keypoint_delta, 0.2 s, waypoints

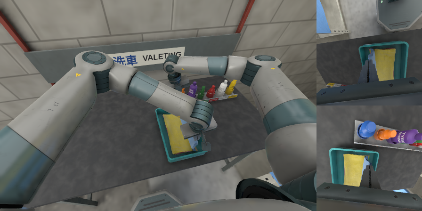R 136 545 507, 28 96 -8, 94 -26 21, 3. L 185 546 280, 22 96 19, -94 26 -21, 3. Base. Head -12 48. Camera 680, 0 75 67, 100 0 0

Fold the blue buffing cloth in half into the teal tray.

R479517495502500502510497503 L479517496502501500511497502 B500500500
